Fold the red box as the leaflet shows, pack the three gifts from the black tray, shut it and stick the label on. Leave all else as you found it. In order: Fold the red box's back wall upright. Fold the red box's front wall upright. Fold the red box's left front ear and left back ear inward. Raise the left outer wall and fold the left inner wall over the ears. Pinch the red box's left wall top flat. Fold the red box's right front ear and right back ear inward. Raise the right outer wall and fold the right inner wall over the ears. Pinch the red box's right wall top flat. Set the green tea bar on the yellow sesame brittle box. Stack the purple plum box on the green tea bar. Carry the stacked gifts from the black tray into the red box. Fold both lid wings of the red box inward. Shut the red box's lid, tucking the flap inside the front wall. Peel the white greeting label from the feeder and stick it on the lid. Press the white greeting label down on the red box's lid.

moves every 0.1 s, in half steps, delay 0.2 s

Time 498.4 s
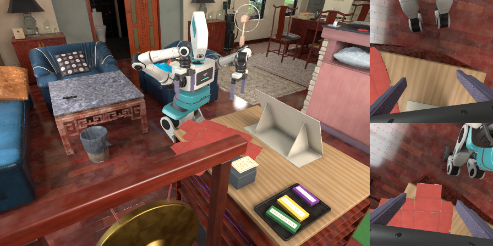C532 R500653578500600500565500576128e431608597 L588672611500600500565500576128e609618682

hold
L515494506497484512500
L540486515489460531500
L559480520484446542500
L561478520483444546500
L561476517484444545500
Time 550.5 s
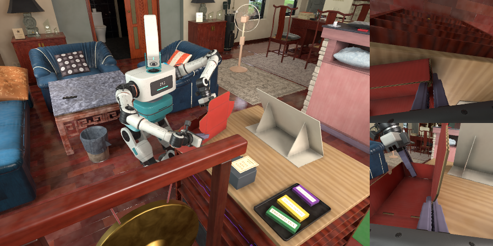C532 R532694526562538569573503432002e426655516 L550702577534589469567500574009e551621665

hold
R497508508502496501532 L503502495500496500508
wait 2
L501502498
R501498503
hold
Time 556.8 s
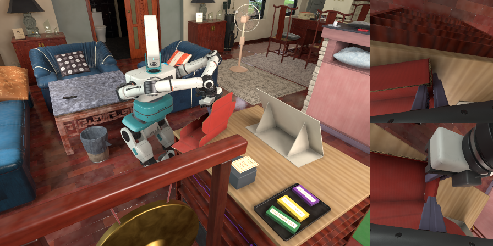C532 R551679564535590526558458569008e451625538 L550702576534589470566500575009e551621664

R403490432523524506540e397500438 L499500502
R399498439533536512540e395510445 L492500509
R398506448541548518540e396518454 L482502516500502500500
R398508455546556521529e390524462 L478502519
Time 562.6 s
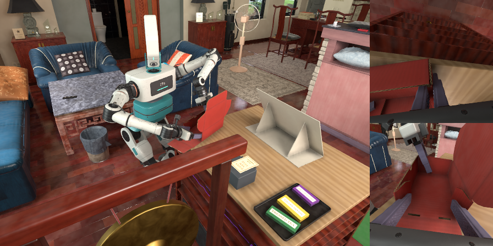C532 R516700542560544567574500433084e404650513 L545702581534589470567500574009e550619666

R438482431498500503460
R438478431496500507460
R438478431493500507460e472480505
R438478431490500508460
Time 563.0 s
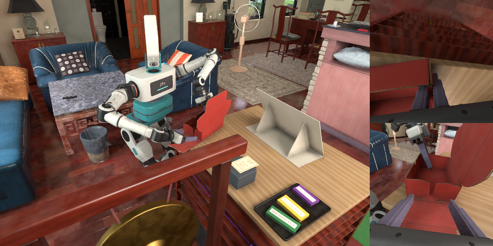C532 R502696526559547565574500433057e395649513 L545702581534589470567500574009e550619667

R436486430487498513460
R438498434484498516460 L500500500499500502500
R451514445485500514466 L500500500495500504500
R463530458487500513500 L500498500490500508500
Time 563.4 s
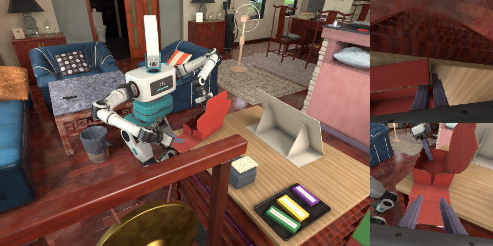C532 R489692513556556561574500433023e391645515 L545702581534589470567500574009e550619667

R478544475489500509500 L500498500489500509500
R490548490493500507500e503500499 L502500501492500509500
R495532497 L500500500494500505500
hold
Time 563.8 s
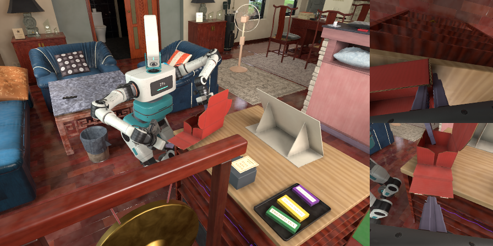C532 R482701505550566556574500433000e390645515 L545702581528589464567509574009e553621672

L500498500
hold
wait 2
R511500512
R520500523
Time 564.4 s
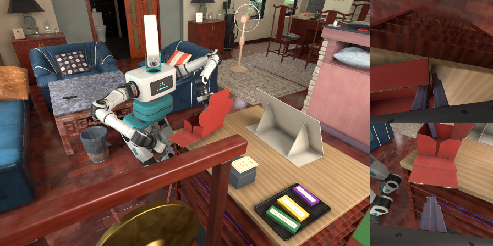C532 R482702505550567555574500433000e391645514 L545702581528589463566510574009e553622673

R524500528
R523498527498500499500
R515486520493494496500
R507476512491488492500
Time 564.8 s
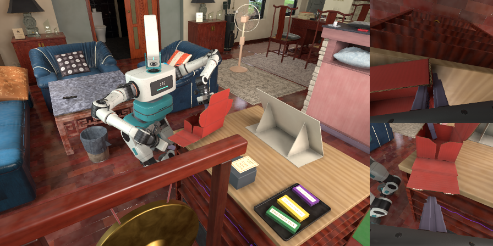C532 R487702510550567555574500433000e391645514 L545702581528589463566510574009e553622673

R504472508491486489500
R506472509489486488500 L500500500500500500500
R505474511487484487500 L500500500503500499500
R505476513487480484500 L500500500505500496500
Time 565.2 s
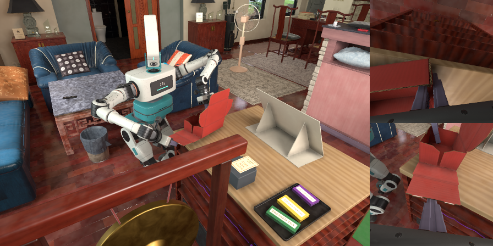C532 R488697512550567555579490440000e391643515 L545702581528589463566510574009e553622673

R507478514485480483500 L498500499504500493500
R509480516485480483500 L498500499504500493500
R510480514485478483500 L500500500505500496500
R512484515484476482500 L500500500505498496500
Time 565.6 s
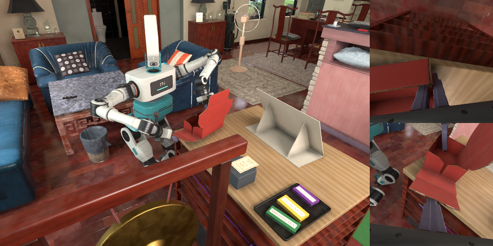C532 R489692515550567554585474453000e390643515 L545702581530589465567506574009e552620670

R510486517482476480500e504492501 L498500499505498496500
R510486517482476480500 L498500499505498496500
R510484517482476480500
R510486517482474480500 L503500499501498498500
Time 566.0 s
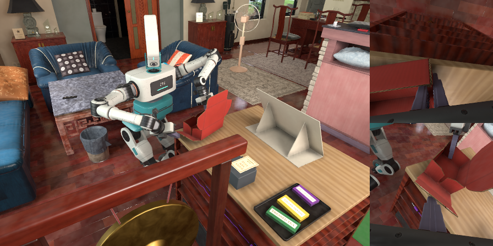C532 R492688519550567554586455477000e391642515 L545702581533589469568501574009e551620668

R510488517482474480500
R512488515482476480520
R509492511484482482500
R506496509484486484500
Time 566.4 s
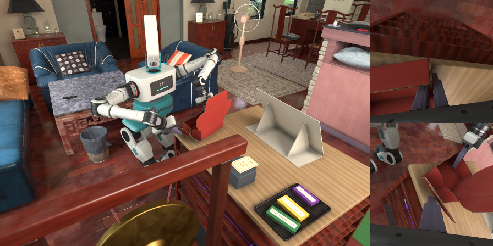C532 R494685522550567554581442498000e391642515 L545702581533589469568500573009e551619668

R503498507484488484500
R504496508484488484500
R505496506484490484500
R505496506484490484500
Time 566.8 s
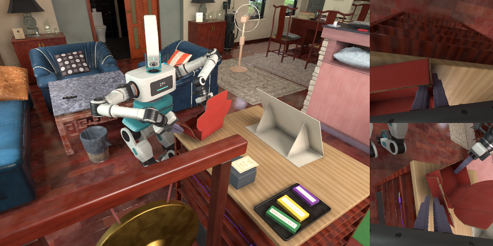C532 R495684524553568551571432517020e389643515 L545702581533589469567500574009e551619667

R504498508484488484500
R504498508483488486500e488494504
R505498506483488486500
R506496509482488483500
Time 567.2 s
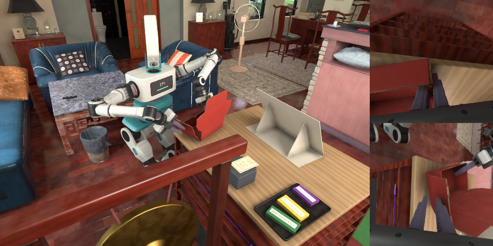C532 R497684525557568547561427531020e386643516 L545702581533589469568500574009e551619667

R504498508482488483500
R506496509483488486525
R513496516480486487500
R522496525477484484500
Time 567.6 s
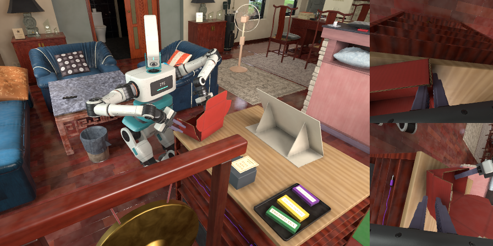C532 R498683527561567543548426547020e384644516 L545702581534589469568500574009e551619667

R525494527474482485500
R524494526476484486509
R524500526484492492500
R522504525493498496500
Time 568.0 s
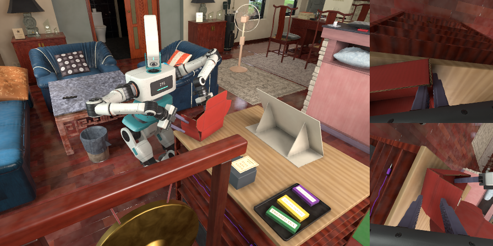C532 R502682532563567539535431563053e386643516 L545702581534589469568500574009e551619667

R513504516
hold
hold
R509504511498500499500
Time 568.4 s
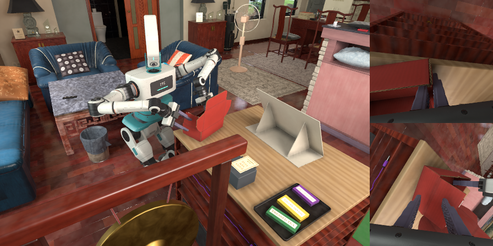C532 R506682536565567536531433568053e388643516 L545702581534589469568500574009e551619667

R519508522497500498500
R520514523
R518518520e516492498
R515520517
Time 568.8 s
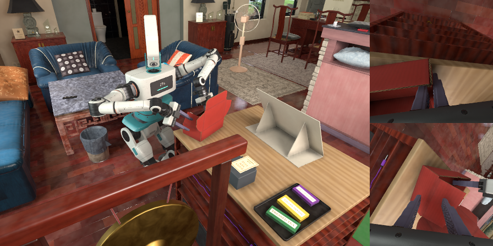C532 R508683538566567535530434568053e390643515 L545702581534589469568500574009e551619667

R513518516
R511524512494502505500
R506528509487506513493
R504522505480510518500
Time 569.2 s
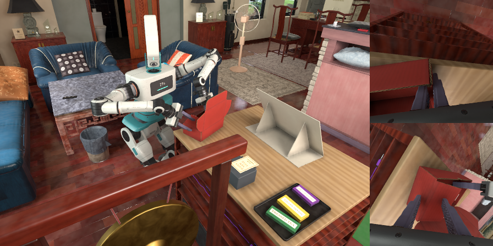C532 R511687542565567535531434569054e393641515 L545702581534589470567500574009e551619667

R502520504478510521500
R502516501477510523490
R501512503477510520492
R501512503478510514500e536452518
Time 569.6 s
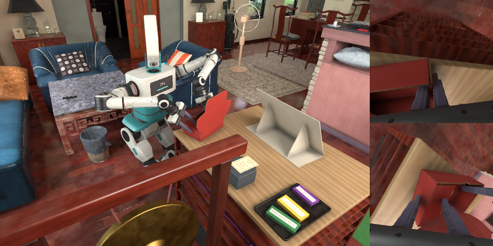C532 R512691542555582517546453576044e401632517 L545702581534589470567499574009e551619667

R502514504482508509500
R502516504483508508500
R501516503487506505500
hold
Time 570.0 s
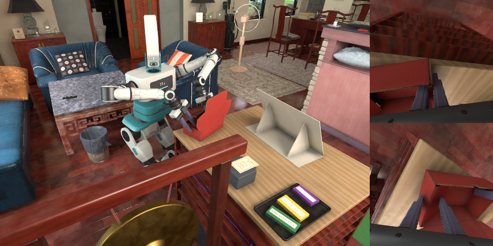C532 R512693542550587501554468578040e408622521 L545702581534589470567499574009e551619667

R501510503
hold
R500500500500500500500 L500500500500500500500
hold
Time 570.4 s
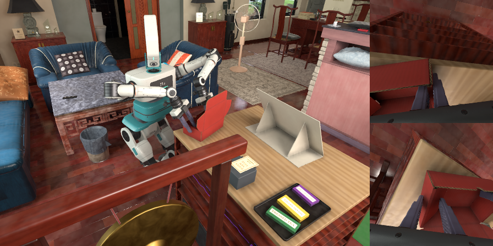C532 R512694542548587496556473578040e409621521 L545702581534589470567499574009e551619667

hold
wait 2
R500504500 L499500497
R502508501499500502500 L498500496
R501512503492502504500 L496500495499498502500
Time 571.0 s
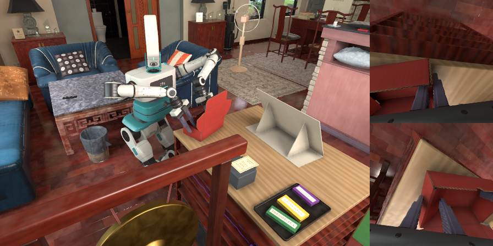C532 R512694542548587496556473578040e409621521 L545702581534589470567499574009e551619667

R501516503486506507500
R501518503483508508500 L498500496
R501518503483506508497
R502524501484506509500
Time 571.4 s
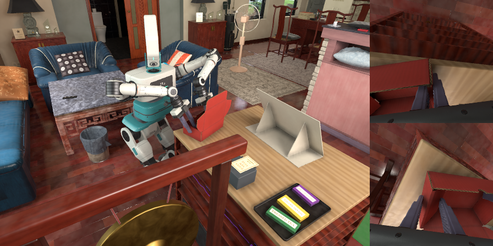C532 R512695542544588485560483578040e415617524 L545702581534589470567499574009e551619667

R504530498489508509500
R505534496490508510500
R502532497490506510494
R497520493496504507500
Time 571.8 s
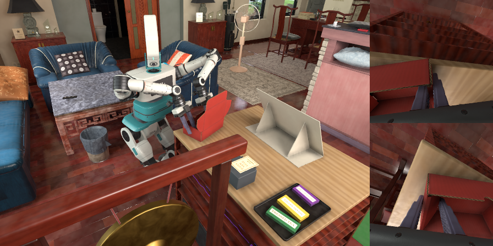C532 R512699541538589474565494576038e424615528 L545702581534589470567500574009e551619667

R494510491501502503490
R487500487500500500490
R486496485500500500490
R489496488
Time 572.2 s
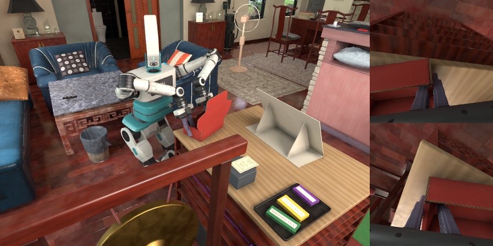C532 R511702540534589470567499574026e425615528 L545703580534589470567500575009e551619667

R495498494498500503490e503490507
R499502497498500503491e509490508
R503502502496500502494e510496507
R502504501497500501495
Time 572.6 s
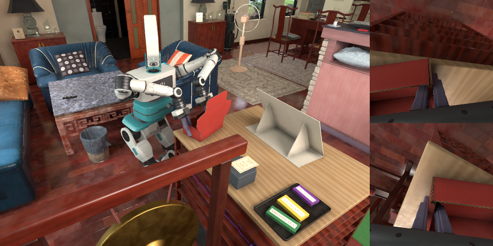C532 R510701538534589471567499574011e423614528 L545702580533589469567500574009e551619667

R500504500500500500495
hold
hold
hold
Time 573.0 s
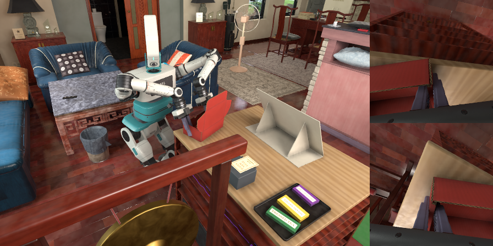C532 R510702538534589470567499574009e424614528 L545702581534589470567500575009e551619667

hold
hold
L498500499500500500510
hold
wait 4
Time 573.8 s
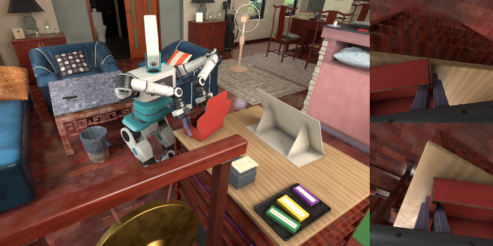C532 R510702538534589470567500574008e424614529 L545702580534589470567500574019e551619667

L498484503
L492456509
L487438508501500503500
L485436504500502507500
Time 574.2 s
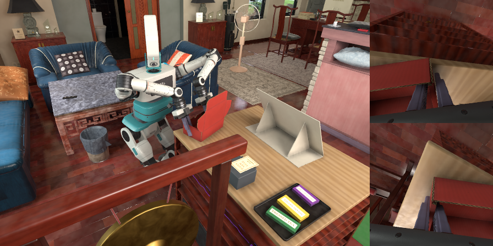C532 R510702538534589470567500574008e424614529 L544699581534589470567500575019e550617668

L487442491502502516497
L485448475502502526500
L478456451500504536500
R502504504498500503508 L467462424495506543500e504518459
